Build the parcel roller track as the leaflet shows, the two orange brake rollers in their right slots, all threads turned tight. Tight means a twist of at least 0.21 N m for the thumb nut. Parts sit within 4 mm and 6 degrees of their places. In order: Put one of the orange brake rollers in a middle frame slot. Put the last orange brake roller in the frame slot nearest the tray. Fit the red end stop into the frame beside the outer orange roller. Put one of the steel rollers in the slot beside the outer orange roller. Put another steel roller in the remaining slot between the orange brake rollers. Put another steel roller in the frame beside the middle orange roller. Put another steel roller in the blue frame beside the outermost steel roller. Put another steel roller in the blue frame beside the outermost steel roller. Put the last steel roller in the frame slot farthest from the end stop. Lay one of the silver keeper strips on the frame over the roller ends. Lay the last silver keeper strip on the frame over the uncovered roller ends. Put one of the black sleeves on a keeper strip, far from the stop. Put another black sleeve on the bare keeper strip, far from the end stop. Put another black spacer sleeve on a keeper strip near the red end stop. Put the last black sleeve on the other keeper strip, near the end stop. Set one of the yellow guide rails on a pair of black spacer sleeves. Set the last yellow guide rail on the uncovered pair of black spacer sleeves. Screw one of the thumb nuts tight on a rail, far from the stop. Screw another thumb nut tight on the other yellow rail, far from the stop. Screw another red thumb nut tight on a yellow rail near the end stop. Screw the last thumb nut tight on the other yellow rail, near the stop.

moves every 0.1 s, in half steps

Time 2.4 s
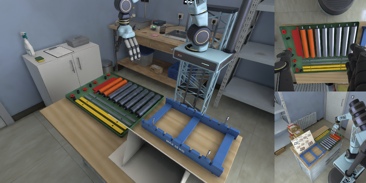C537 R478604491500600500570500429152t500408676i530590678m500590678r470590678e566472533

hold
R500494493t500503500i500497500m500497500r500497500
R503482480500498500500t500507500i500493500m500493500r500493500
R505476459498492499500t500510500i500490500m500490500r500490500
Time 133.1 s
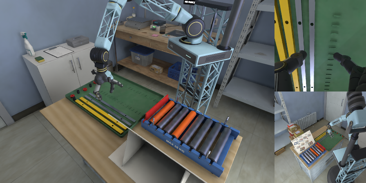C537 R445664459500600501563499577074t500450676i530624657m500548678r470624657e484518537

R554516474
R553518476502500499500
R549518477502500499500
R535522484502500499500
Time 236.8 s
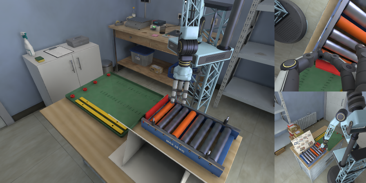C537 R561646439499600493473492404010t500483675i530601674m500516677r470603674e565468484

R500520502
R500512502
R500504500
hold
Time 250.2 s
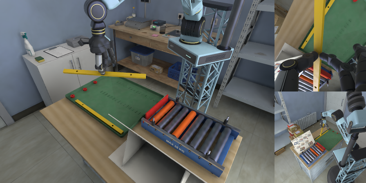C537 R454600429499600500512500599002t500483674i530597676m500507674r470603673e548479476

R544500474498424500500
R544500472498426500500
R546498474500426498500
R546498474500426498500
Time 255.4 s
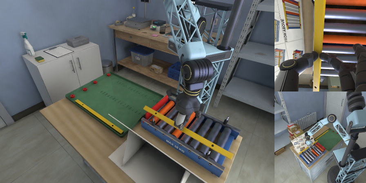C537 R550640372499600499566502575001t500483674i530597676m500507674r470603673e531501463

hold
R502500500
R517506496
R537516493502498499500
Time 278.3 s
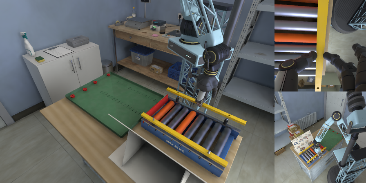C537 R586641414503600503565496576015t500479675i530595676m500518678r470595677e544482474

R509504513
R503500505
hold
hold
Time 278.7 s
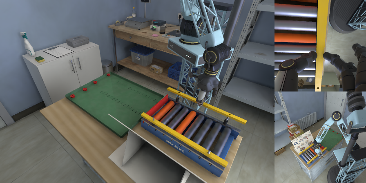C537 R588642416504600503565495576015t500479675i530595676m500518678r470595677e545482474

R500504500
R500508502
R500510500
R498508500
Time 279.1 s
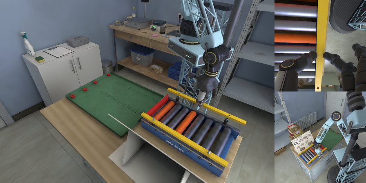C537 R588644416504600503565495576015t500479675i530595676m500518678r470595677e545483473

R498506501
hold
R500498502
hold
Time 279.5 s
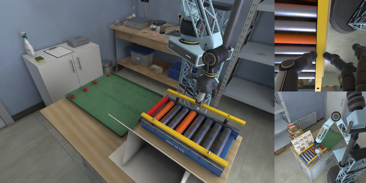C537 R587645416504600503565495576015t500479675i530595676m500518678r470595677e545484472

hold
hold
hold
R502500499
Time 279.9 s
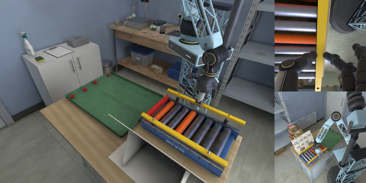C537 R587644416504600503565495576015t500479675i530595676m500518678r470595677e545484472

R502510499
R500522500
R500526500
R500524500
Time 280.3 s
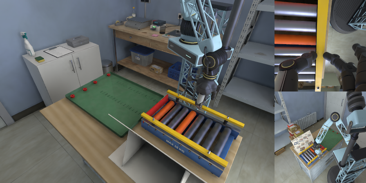C537 R587648416504600503565495576015t500479675i530595676m500518678r470595677e545486469

R502514500
hold
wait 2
R500500500t500508497m500488495
Rt500499500m500499500
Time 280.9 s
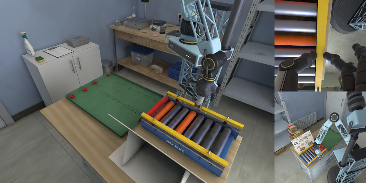C537 R587650416504600503565495576017t500478675i530595676m500519678r470595677e545487468

Rm500501500
hold
Rt500499500
Rm500501500
Rt500498500
Rm500501500
R500488500
R500466500
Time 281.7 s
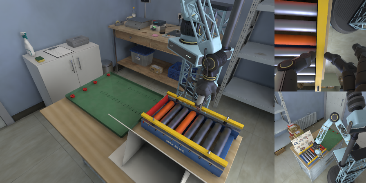C537 R587648416504600503565495576022t500476675i530595676m500521678r470595677e545486469

R491444504500504500500t500497500i500513493m500504500r500514493
R480426507500508500500t500493500i500520489m500508500r500519490
R450432520500518500500t500492500i500522486m500509500r500517490
R408460537500534500500i500516489r500512491
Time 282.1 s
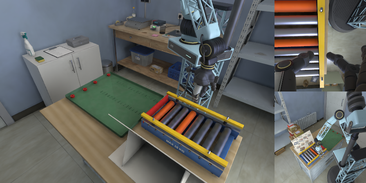C537 R580635419503600502573496569036t500470675i530615665m500528678r470613667e544478482

R381484546500546498500i500511492r500509493
R372496550502550499500i500506495r500510492
R372500550502550500500i500503497r500508494
R374500551500550500500i500503497
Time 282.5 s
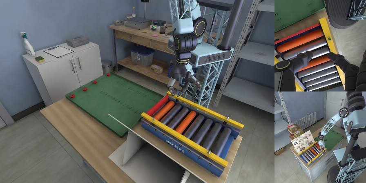C537 R552634429505600501593495537040t500467675i530621660m500530678r470624658e538473497

R373500553500550500500
R371500552502550500500
R372500550501550502500
R374500549500548502500i500504496
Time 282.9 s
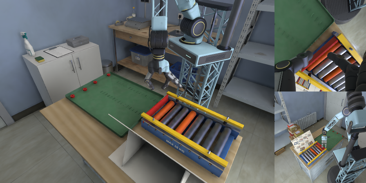C537 R524634440505600499600495500040t500467675i530622659m500530678r470623658e532472509

R374498551500548502500
R371500552502550500500
R374500551502550500500
R374500549501548502500
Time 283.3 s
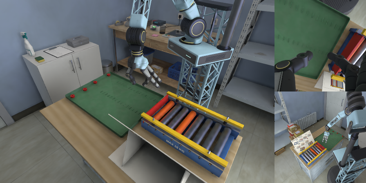C537 R500634450506600498594494468040t500467675i530622660m500530678r470623658e525474518

R374500551501548502500
R374500551500550502500
R374500551500550502500
R374500551500548502500
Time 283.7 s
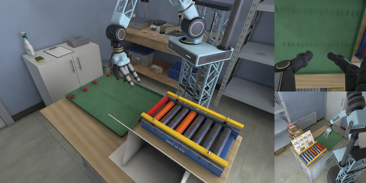C537 R469633462504600496573494432040t500467675i530622660m500530678r470623658e518479524

R374500549501548502500
R374500551502550500500
R374500551500550500500
R372500550500548502500
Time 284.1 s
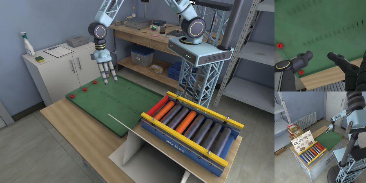C537 R441634473503600495542494410040t500467675i530622660m500530678r470623658e509486528

R374502549501548502500
R374500549501550502500
R374502549500550502500
R376506549500548502500
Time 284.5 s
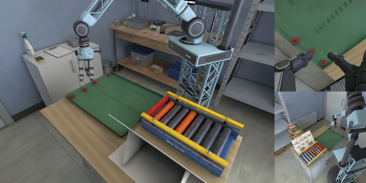C537 R413634484501600494506494400040t500467675i530622660m500530678r470623658e499496529

R392526543501542502500
R420556529501530502500
R452580517500518502500
R480588507
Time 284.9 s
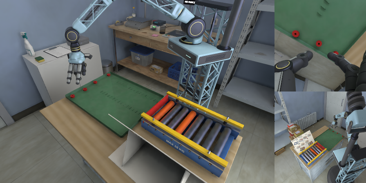C537 R398647490501600494485495401040t500467675i530622660m500530678r470623658e489512528

R496578501
R503562497501500504500
R503540497
R502518499
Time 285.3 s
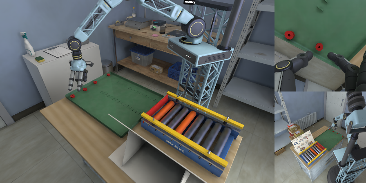C537 R398658490499600495485495401040t500467675i530622660m500530678r470623658e485519526

hold
hold
hold
hold
R502514499
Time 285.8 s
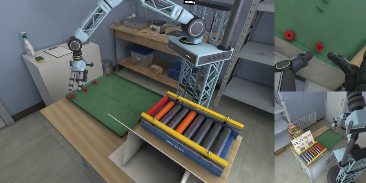C537 R398658490499600495485495401040t500467675i530622660m500530678r470623658e485519526

R502528499
R502538499
R500538500
R500534500
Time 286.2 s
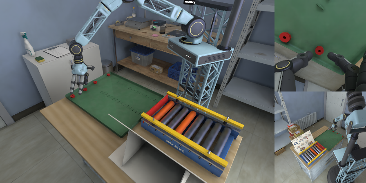C537 R398666490499600495485495401040t500467675i530622660m500530678r470623658e483523526

R500530500
R500526500
R502520500
R502512500
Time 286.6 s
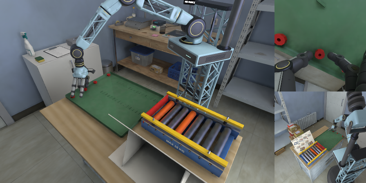C537 R398672490499600495485495401040t500467675i530622660m500530678r470623658e481527525

R500504500
hold
Rt500503500i500503497m500497500
Rt500504500m500495500
Rm500495500
